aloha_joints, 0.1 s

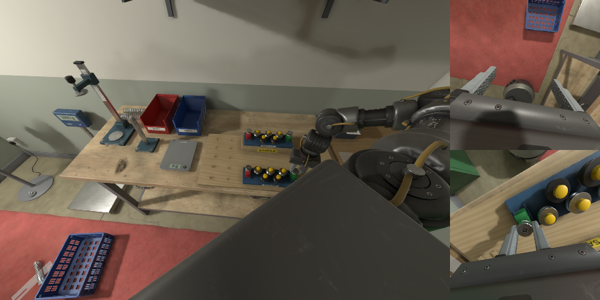R joints 86 93 -120 124 -61 -18 167, 228 -522 83, 1 0 -100, 77 64 1, 29. L joints -69 125 14 45 -50 47 142, 446 758 215, 2 1 -100, 79 -61 1, 110. Torso joints 906. Base. Head -32 52. Camera 89 -40 700, 54 -33 -78, -54 -84 -1
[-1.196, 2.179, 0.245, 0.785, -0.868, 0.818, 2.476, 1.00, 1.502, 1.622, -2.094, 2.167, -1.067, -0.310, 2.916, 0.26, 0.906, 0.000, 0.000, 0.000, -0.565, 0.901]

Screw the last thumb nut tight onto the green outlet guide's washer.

[-1.193, 2.179, 0.245, 0.786, -0.869, 0.817, 2.475, 1.00, 1.490, 1.623, -2.085, 2.166, -1.063, -0.309, 2.712, 0.40, 0.906, 0.000, 0.000, 0.000, -0.564, 0.901]
